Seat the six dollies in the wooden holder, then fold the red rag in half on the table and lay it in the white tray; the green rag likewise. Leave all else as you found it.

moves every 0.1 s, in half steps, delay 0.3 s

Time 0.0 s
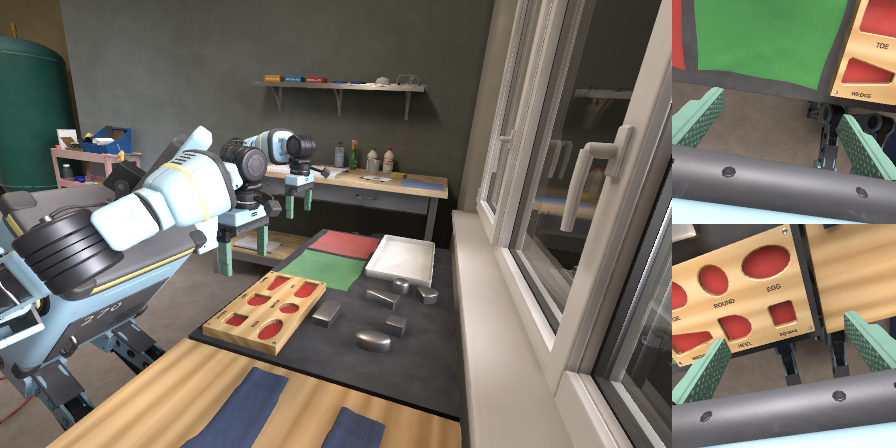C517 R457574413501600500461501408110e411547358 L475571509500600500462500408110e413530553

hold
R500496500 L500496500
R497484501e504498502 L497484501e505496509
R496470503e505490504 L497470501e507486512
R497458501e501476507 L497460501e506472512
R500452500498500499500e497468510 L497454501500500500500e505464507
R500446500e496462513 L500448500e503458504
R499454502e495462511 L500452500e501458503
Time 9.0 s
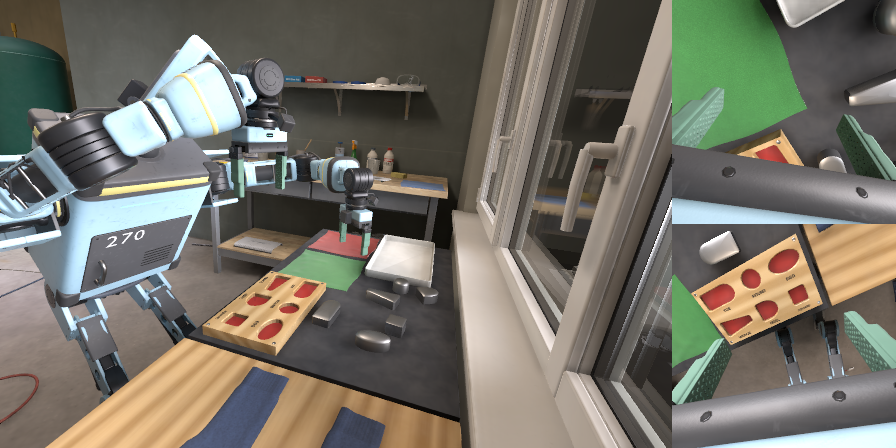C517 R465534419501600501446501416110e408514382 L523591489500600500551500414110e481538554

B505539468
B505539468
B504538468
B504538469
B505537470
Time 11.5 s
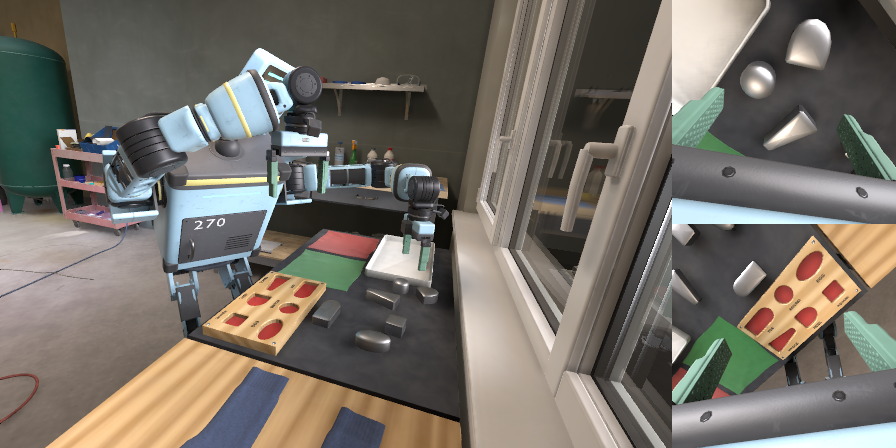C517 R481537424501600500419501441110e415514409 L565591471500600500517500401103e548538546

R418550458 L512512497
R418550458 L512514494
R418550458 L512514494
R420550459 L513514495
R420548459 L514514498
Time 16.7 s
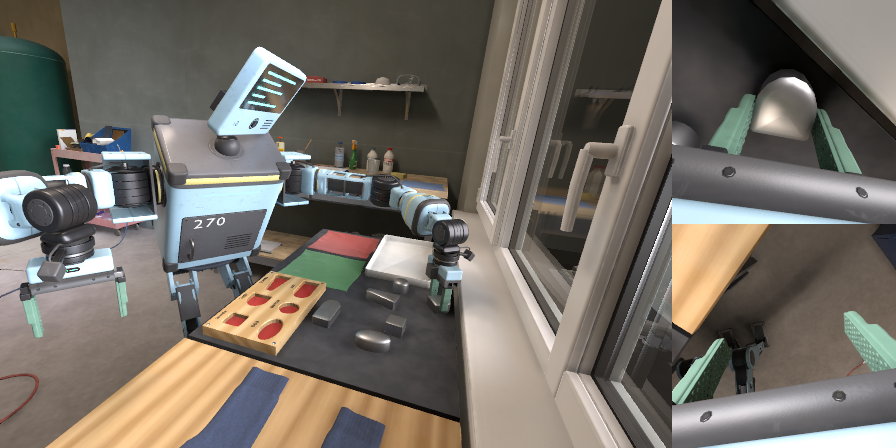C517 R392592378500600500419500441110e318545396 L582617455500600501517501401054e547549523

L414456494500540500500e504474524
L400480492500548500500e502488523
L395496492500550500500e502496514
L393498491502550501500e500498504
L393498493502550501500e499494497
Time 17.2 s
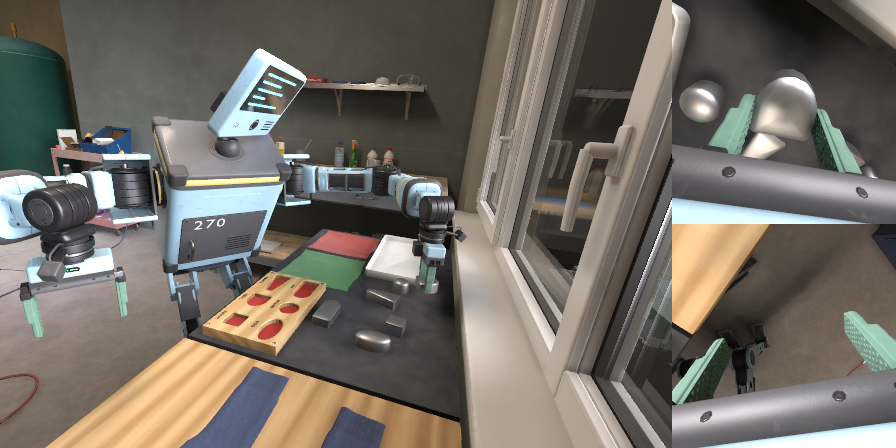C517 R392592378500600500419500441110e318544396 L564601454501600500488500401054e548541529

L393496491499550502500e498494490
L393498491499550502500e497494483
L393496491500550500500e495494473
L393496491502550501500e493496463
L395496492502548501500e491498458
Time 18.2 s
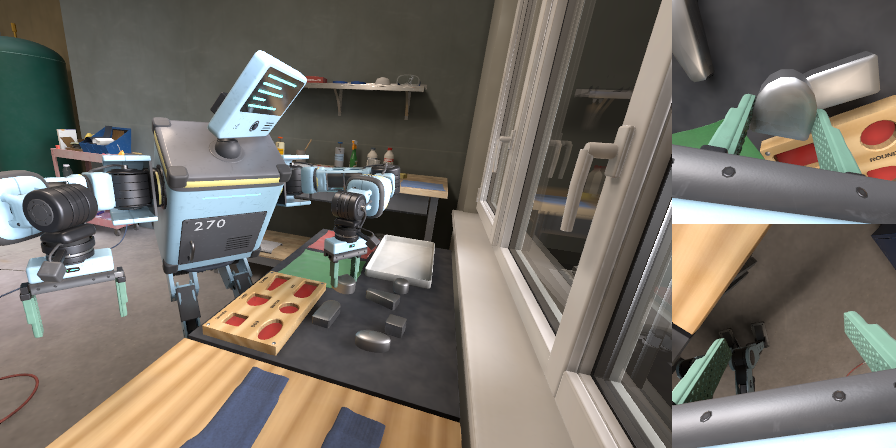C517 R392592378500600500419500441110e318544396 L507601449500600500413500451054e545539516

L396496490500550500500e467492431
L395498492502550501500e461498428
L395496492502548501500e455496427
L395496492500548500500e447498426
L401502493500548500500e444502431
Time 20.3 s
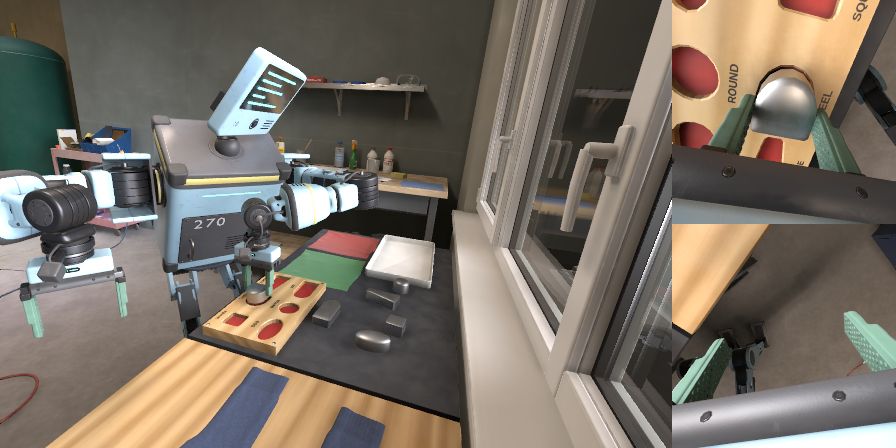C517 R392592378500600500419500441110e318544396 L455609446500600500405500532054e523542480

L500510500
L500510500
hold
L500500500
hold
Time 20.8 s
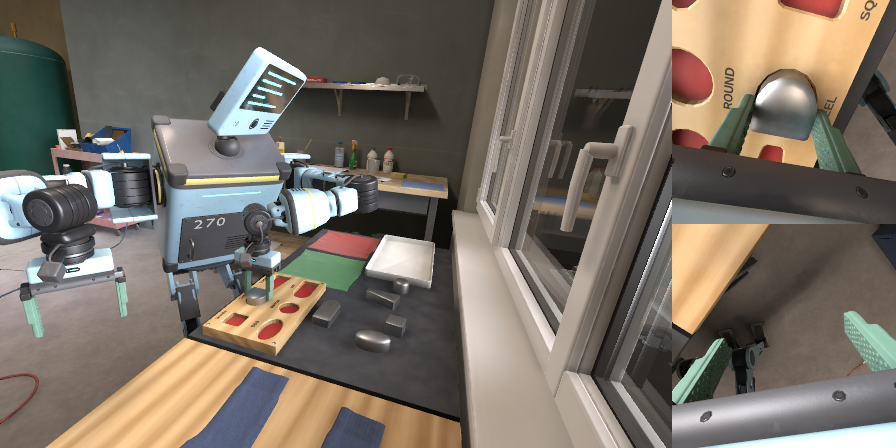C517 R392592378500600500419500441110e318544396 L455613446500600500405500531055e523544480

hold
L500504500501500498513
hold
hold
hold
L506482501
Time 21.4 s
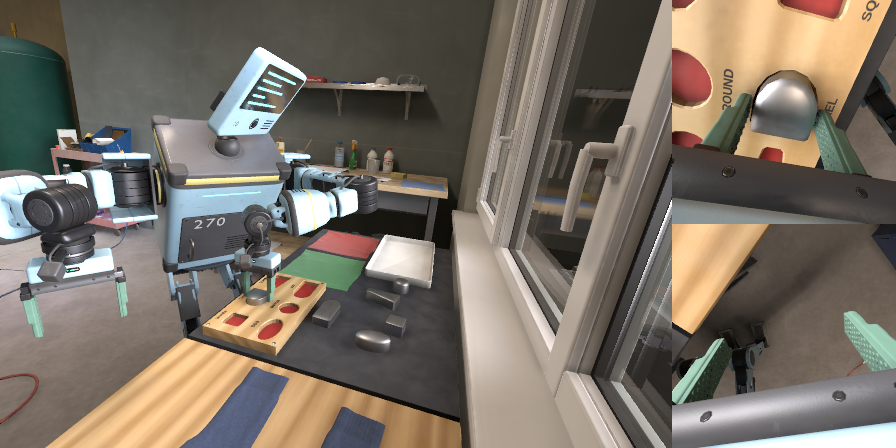C517 R392592378500600500419500441110e318544396 L455613445500600500405500532067e523545480

L516450499
L542444491499502502500
L578468486500504500500
L603492480500504500500e551492560
L611502480500504500500e545496559
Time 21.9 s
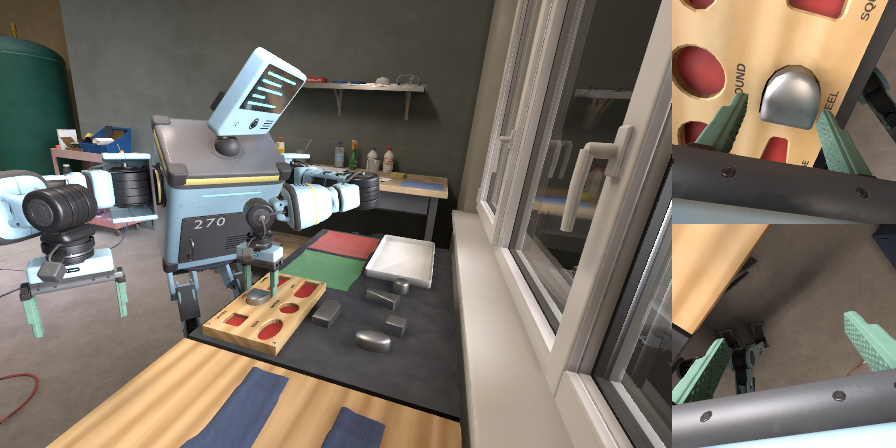C517 R392592378500600500419500441110e318544396 L459606445500600500405500532067e526541483

L610504479500504500500
L609504481500504500500
L603506483500504500500
L593504482501504498500
L566502487
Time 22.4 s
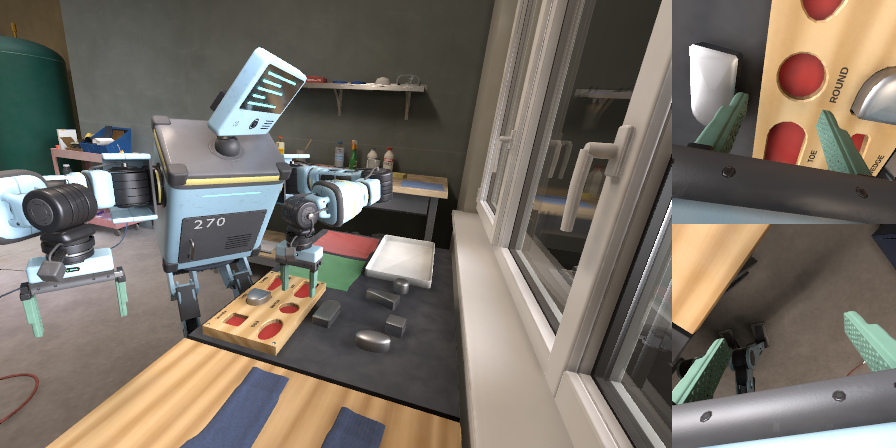C517 R392592378500600500419500441110e318544396 L489605440500600500407500536067e537541499

L529500494
hold
hold
L498524499
L498546499e501516498
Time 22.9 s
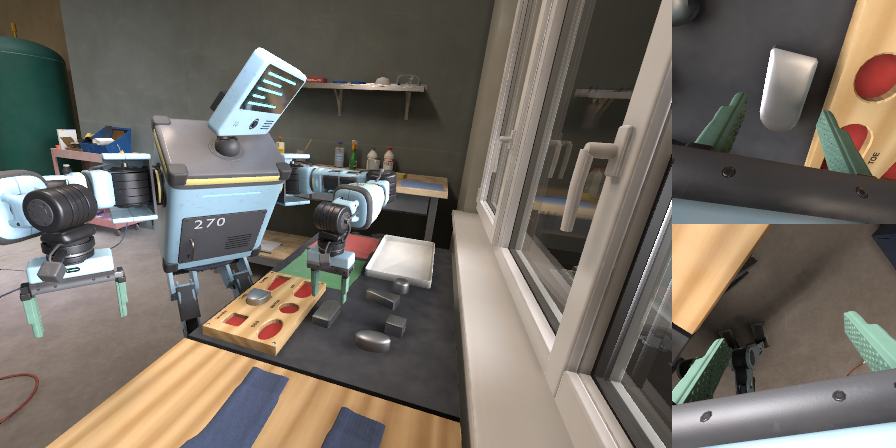C517 R392592378500600500419500441110e318544396 L503606437500600500407500538067e540542504

L498550499
L500540500
L500524500
hold
hold
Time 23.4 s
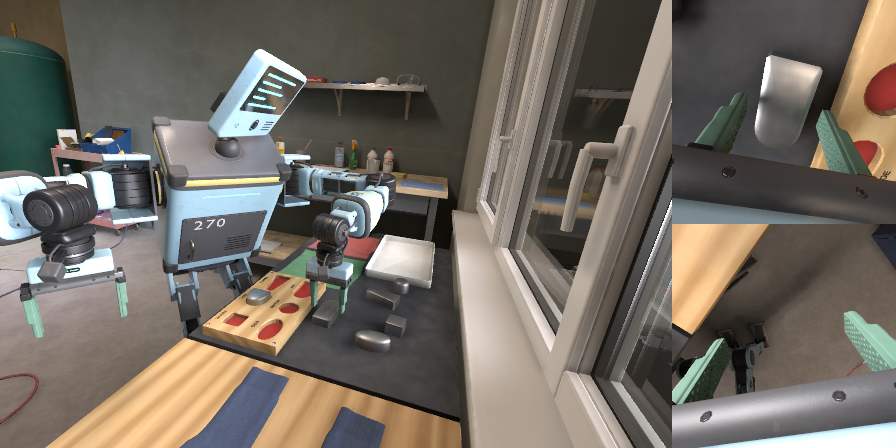C517 R392592378500600500419500441110e318545396 L502615437500600501407500537067e540545503

L500500500499502502460
L500500500499502502460
L499500502500500500460
L500500500500498500460
L497500501500500500490
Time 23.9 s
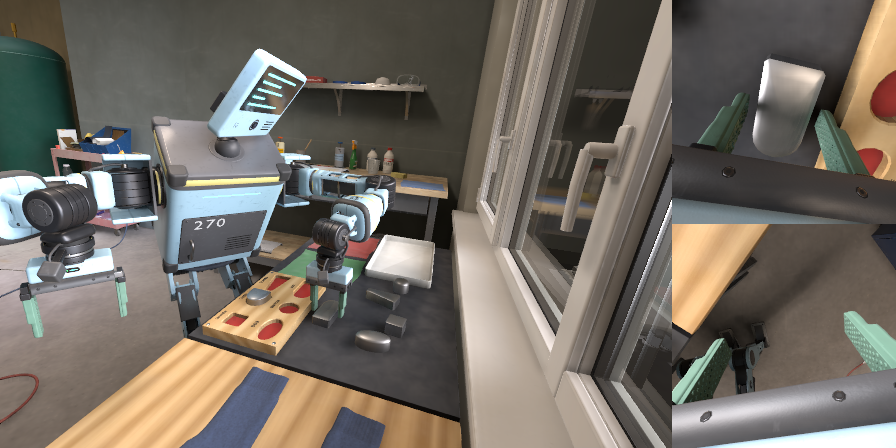C517 R392592378500600500419500441110e318545396 L503617437500600500408500538050e540547503

L497500501500500500490
L497500501500500500490
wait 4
L497462501
L496428503500506500500
L496416505498528499500e502452510
L489428513500550500500
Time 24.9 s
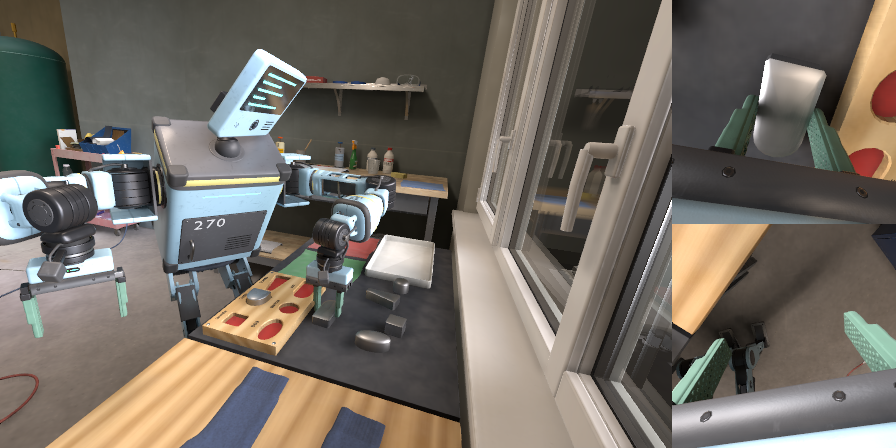C517 R392592378500600500419500441110e318545396 L503617437500600500407500538048e540547503

L487456518500564500500
L488482521502570501500
L486496520502572501500
L486494520500572500500e503496508
L485494522501572498500e503494508
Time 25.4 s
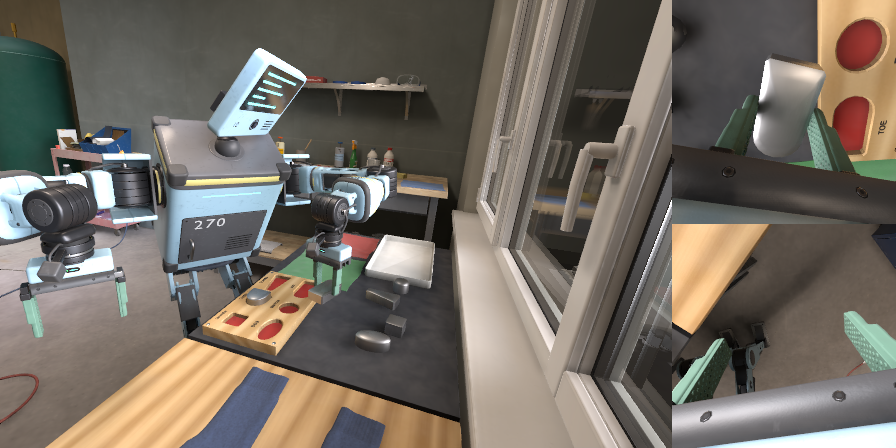C517 R392592378500600500419500441110e318545396 L500601440500600500429500571048e541540506

L485494522501570498500e502498505
L485496522502570501500e505504509
L488496521502572501500e506500512
L488494521500572500500e503498508
L485494522500572500500e503498508
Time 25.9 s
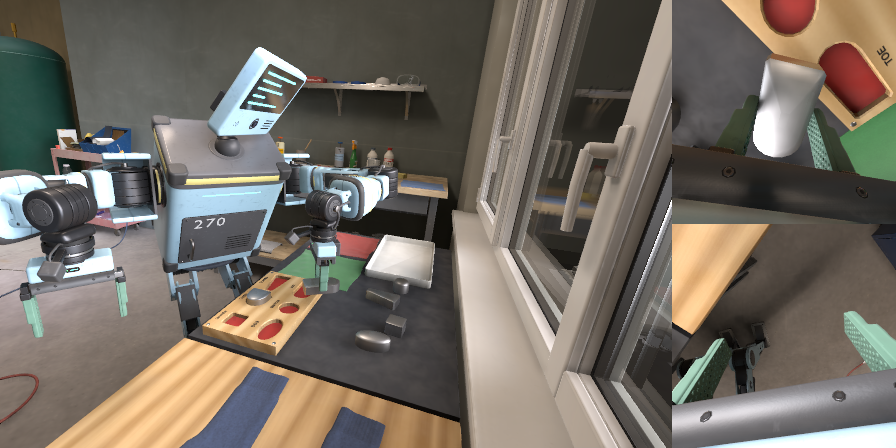C517 R392592378500600500419500441110e318544396 L497601445501600500483500598048e542540508

L485494522502572501500e503498508
L486494520502572501500e502500505
L485498522502572501500e502498505
L486494520500572500500e505500509
L486492520500572500500e505500509
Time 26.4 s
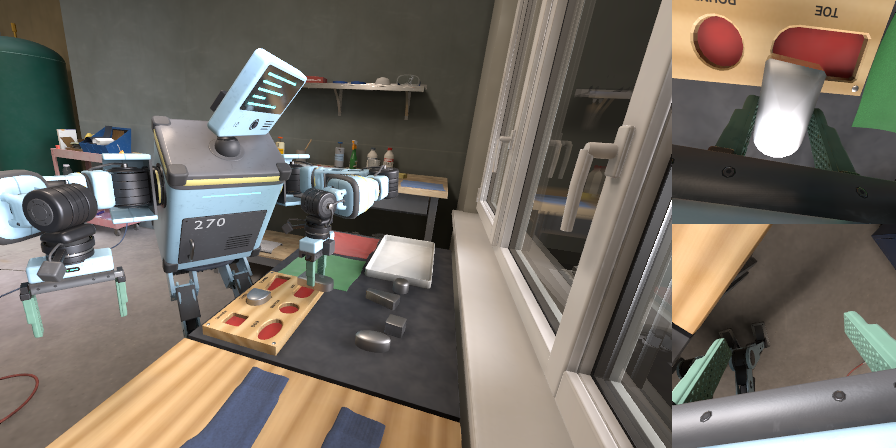C517 R392592378500600500419500441110e318544396 L493601452500600500554500584048e543540510

L485496522502572501500e502502505
L486494520502572501500e502496505
L485496522500572500500e500494504
L485496522500572500500e502500505
L488498521502568501500e502502505
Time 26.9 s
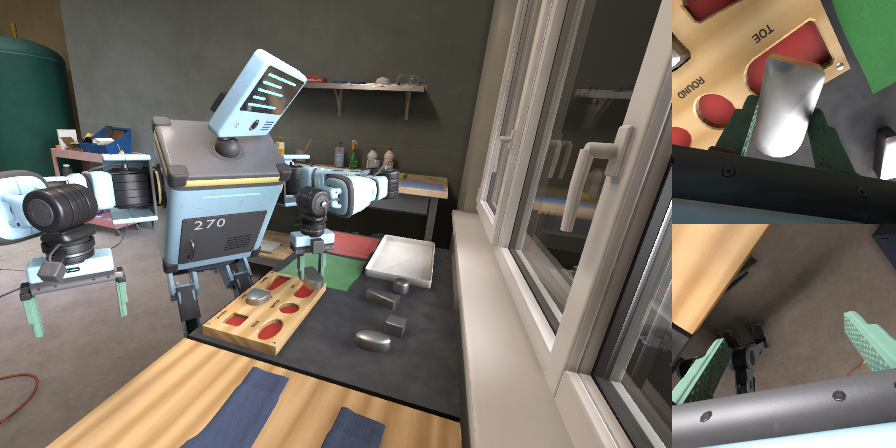C517 R392592378500600500419500441110e318545396 L490601457500600500593500537048e543541512

L490518515502552501500e500514500
L493536510500534500500e499520497
L495528506500518500500e499516497
L499506502e500502500
Le498496499
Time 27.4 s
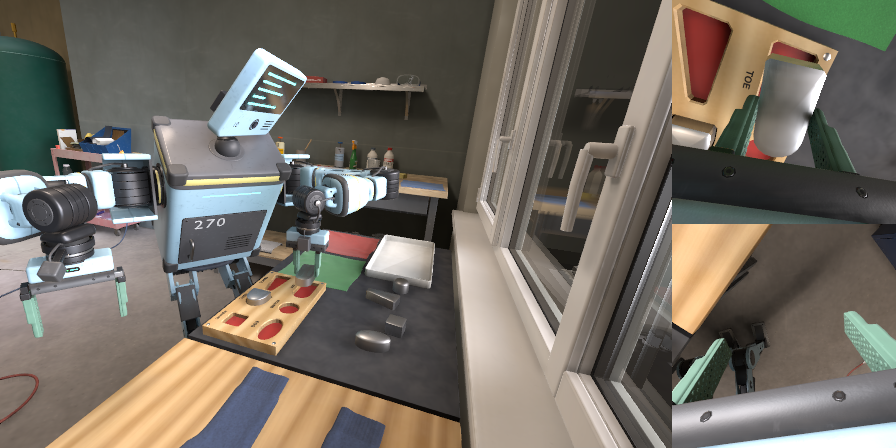C517 R392592378500600500419500441110e318545396 L486605462500600500596500473048e544544513

hold
hold
L500502500
L501508498
L501508498
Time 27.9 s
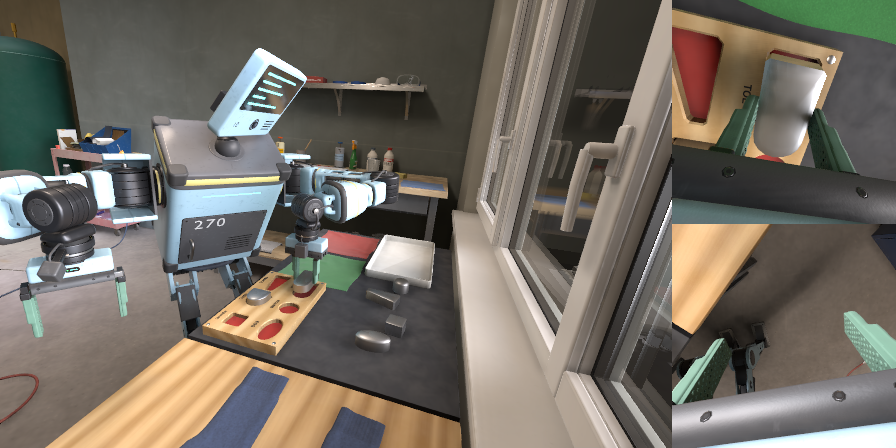C517 R392592378500600500419500441110e318544396 L486607463500600500595500469048e544544513

L501504498
L500506500
L499508502
L499510502
L500510500
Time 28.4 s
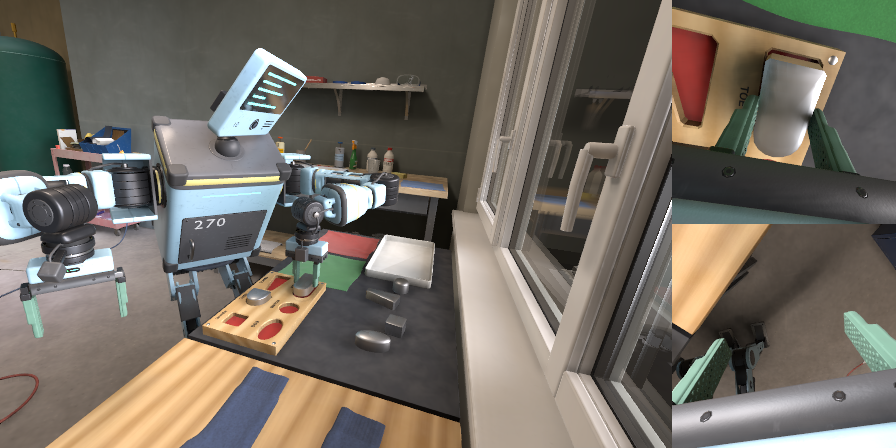C517 R392592378500600500419500441110e318544396 L486610462500600500595500469048e544546512

hold
hold
hold
L500502500500502500513
hold
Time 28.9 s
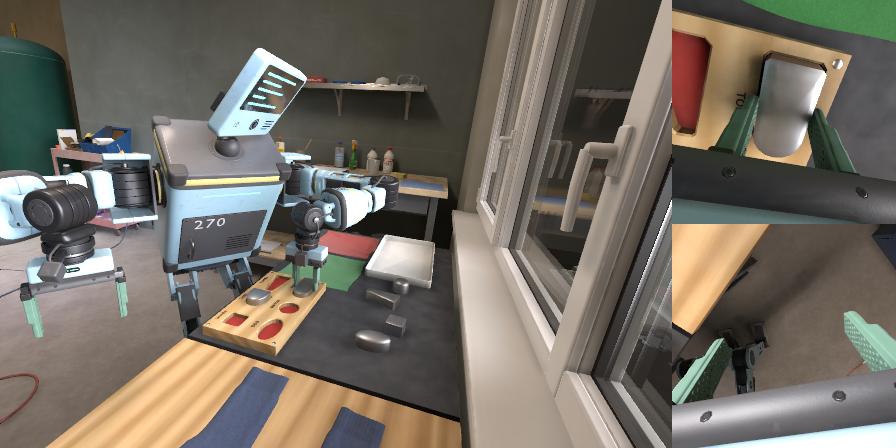C517 R392592378500600500419500441110e318544396 L486613462500600500595500469048e544548512

hold
hold
L504482500500496500500
L513448500500488500500
L538442498500472500500
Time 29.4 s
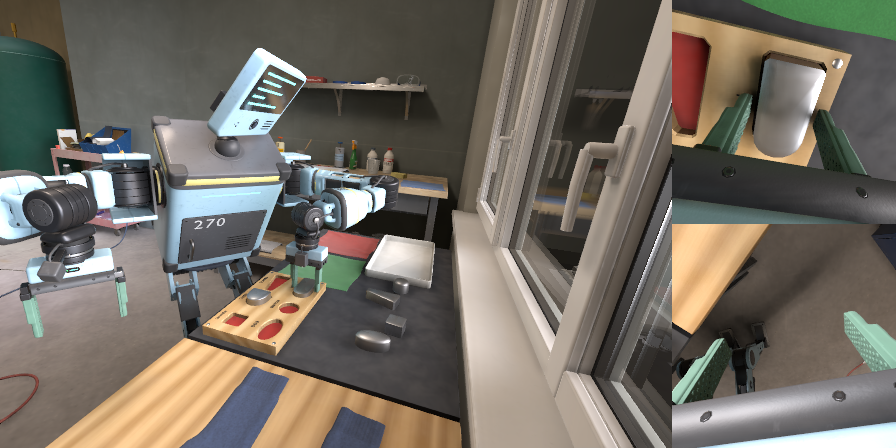C517 R392592378500600500419500441110e318544396 L486614462500600500595500468061e544548512

L574468498500448500500e514478553
L601492497500430500500e515492565
L608502496500424500500e514502564
L608504496500424500500e508504553
L606504497500424500500e506502547
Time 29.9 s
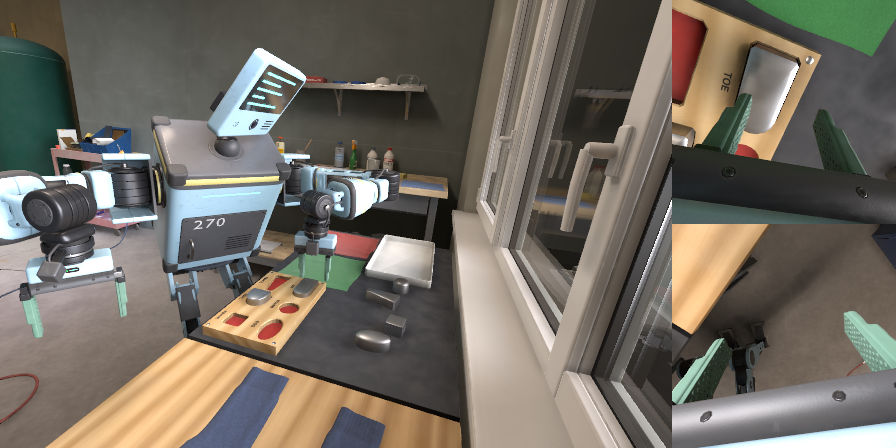C517 R392592378500600500419500441110e318545396 L498604462500600500600500496061e547543523

L606502497499426497500
L606504496499426497500
L597502496500432500500
L579502498500444500500
L552500498499464497500
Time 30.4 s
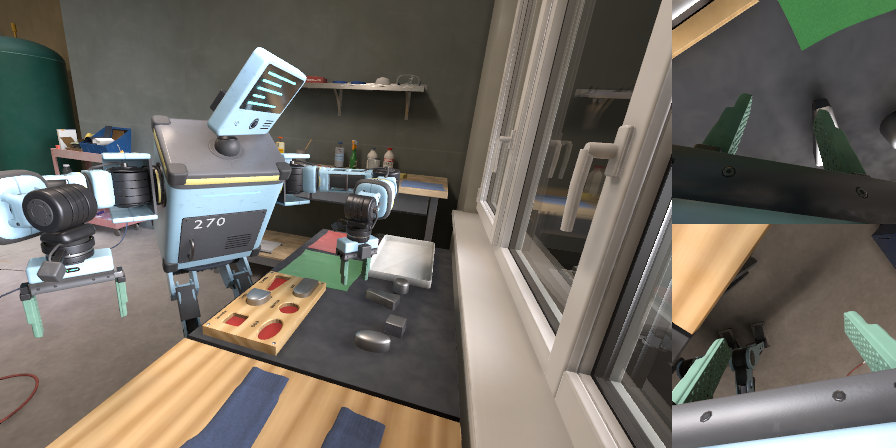C517 R392592378500600500419500441110e318544396 L527605461500600500578500563061e548544535

hold
L504500500
L500500500500500500500
hold
L498500499
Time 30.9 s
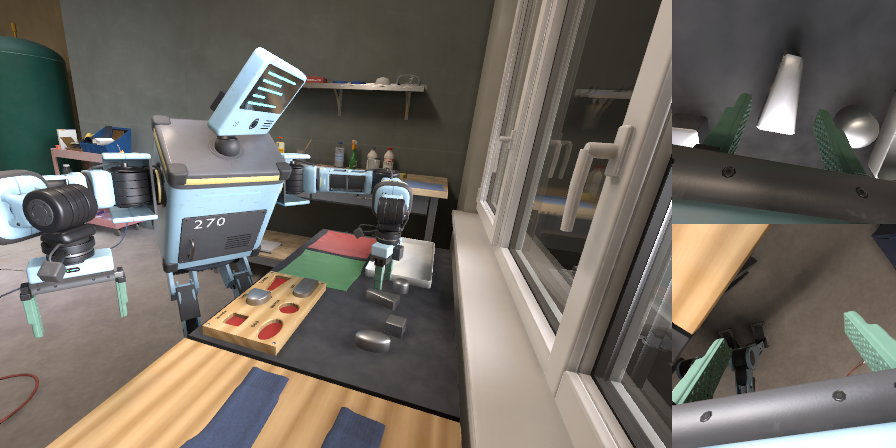C517 R392592378500600500419500441110e318544396 L542606460500600500550500586061e549545537

L498512499
L500534500
L502548501e500512496
L501548498
L500532500
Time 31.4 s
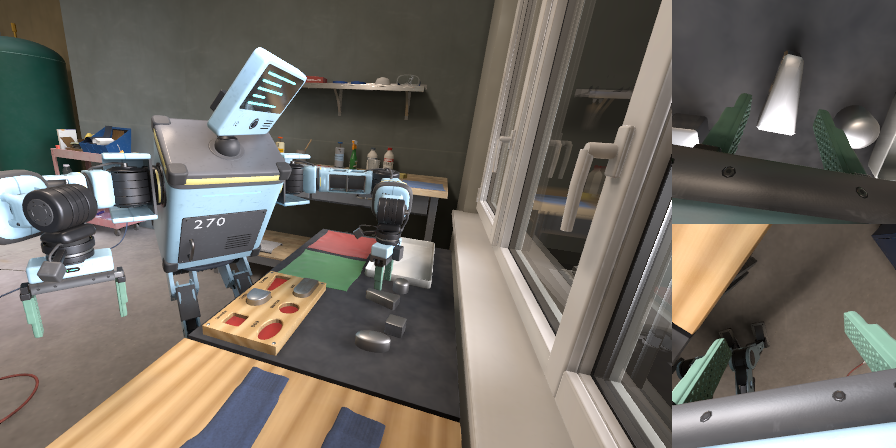C517 R392592378500600500419500441110e318544396 L542607460500600500550500586061e549546537

L499516502
hold
hold
L500498500500498500460
L500498500500498500460
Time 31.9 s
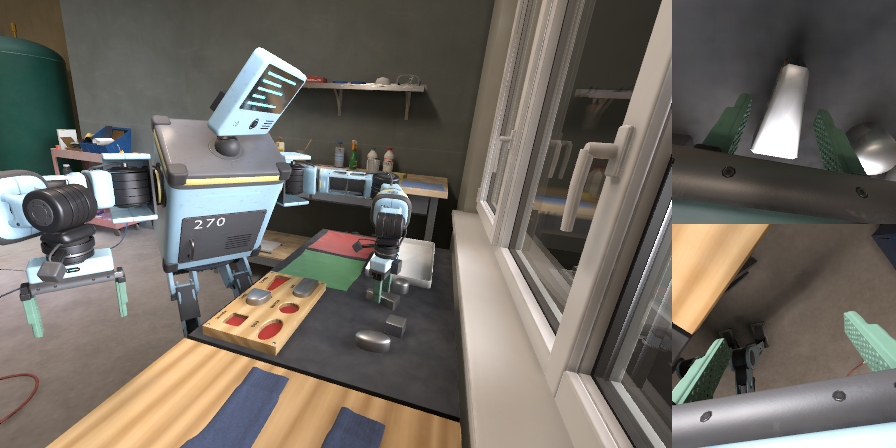C517 R392592378500600500419500441110e318544396 L542616460500600500550500586061e549548536

L500500500500500500460
L500500500500500500461
hold
hold
hold
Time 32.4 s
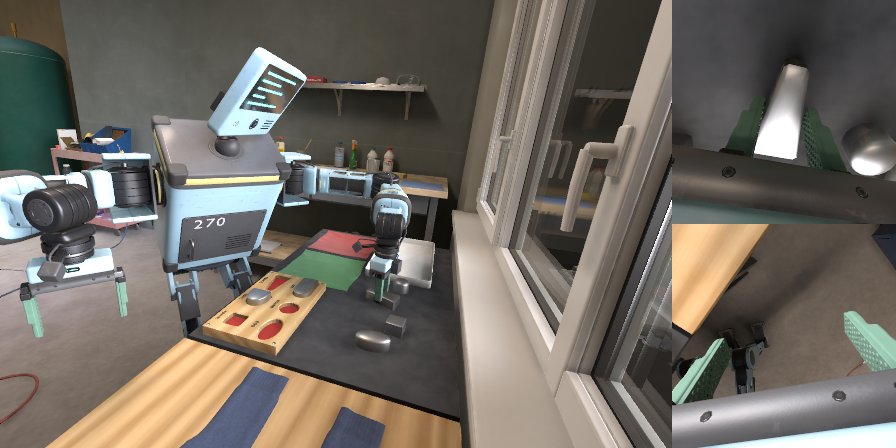C517 R392592378500600500419500441110e318544396 L542616461500600500550500587037e549548536

hold
L498466499
L494432499500496500500
L470418499498480499500
L440428505498462499500e499468502
L416456509498446499500e498476490
L403482509498436499500e498486486
L395496512500434500500e499498475
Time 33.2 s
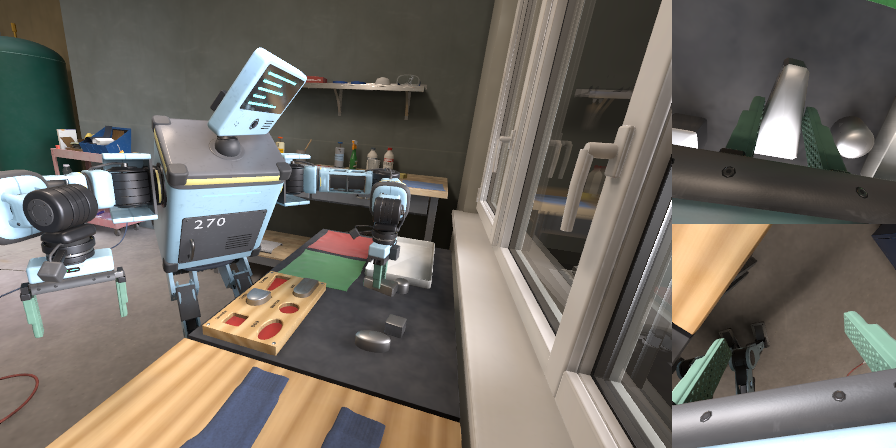C517 R392592378500600500419500441110e318544396 L537604461500600500540500591037e549545537

L396494510500432500500e498492468
L395498512500432500500e493494454
L396492508498432499500e491486449
L396498510500432500500e489494439
L397498511500432500500e484490432
